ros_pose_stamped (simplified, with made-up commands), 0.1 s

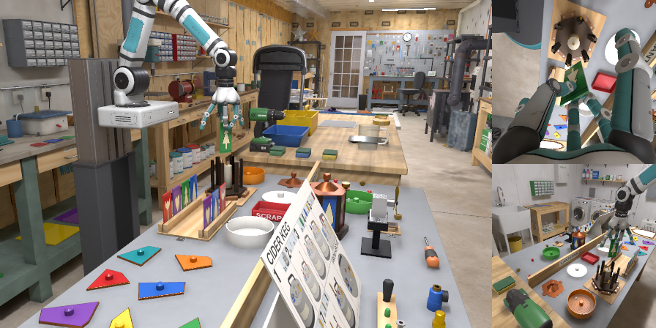R 497 -42 296, 0 -1 -100, 80 -60 1, 2, tips 0 -7 145, 92 -29 144, 6 8 147, -6 8 147, -90 -29 145. Base. Camera 1043 -1468 554, -30 92 -26, 95 31 1
pose: {position: {x: 0.4966, y: -0.0415, z: 0.2962}, orientation: {x: 0.894, y: 0.447, z: 0.000, w: 0.005}}
gripper: {position: 0.0018}
thumb: {thumb_x: 0.0000, thumb_y: -0.0073, thumb_z: 0.1454}
index: {index_x: 0.0916, index_y: -0.0294, index_z: 0.1444}
middle: {middle_x: 0.0060, middle_y: 0.0076, middle_z: 0.1473}
ring: {ring_x: -0.0061, ring_y: 0.0076, ring_z: 0.1473}
little: {little_x: -0.0898, little_y: -0.0293, little_z: 0.1450}
base: {forward: 0.0000, left: 0.0000, turn_left: 0.000}

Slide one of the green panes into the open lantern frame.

pose: {position: {x: 0.4798, y: -0.0060, z: 0.2961}, orientation: {x: 0.925, y: 0.380, z: 0.000, w: 0.001}}
gripper: {position: 0.0000}
thumb: {thumb_x: 0.0000, thumb_y: 0.0034, thumb_z: 0.1387}
index: {index_x: 0.0913, index_y: -0.0292, index_z: 0.1446}
middle: {middle_x: -0.0022, middle_y: -0.0030, middle_z: 0.1389}
ring: {ring_x: 0.0024, ring_y: -0.0036, ring_z: 0.1389}
little: {little_x: -0.0902, little_y: -0.0298, little_z: 0.1448}
base: {forward: 0.0001, left: 0.0000, turn_left: 0.000}
